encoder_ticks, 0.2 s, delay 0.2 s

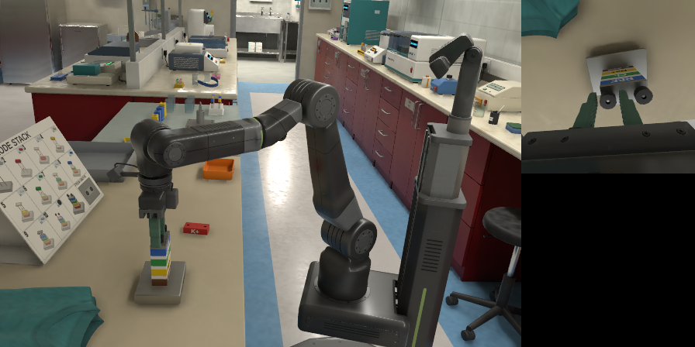R joints -49 32 59 0 89 37, 468 367 146, 0 0 -100, 21 -98 0, 32. Torso joints 252. Base. Camera 65 1204 664, 20 -91 -37, -97 -23 4
1493,2410,2717,2048,3066,2465,32,252,0,0,2048

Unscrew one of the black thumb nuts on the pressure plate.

1494,2410,2716,2050,3068,3084,32,252,0,0,2048
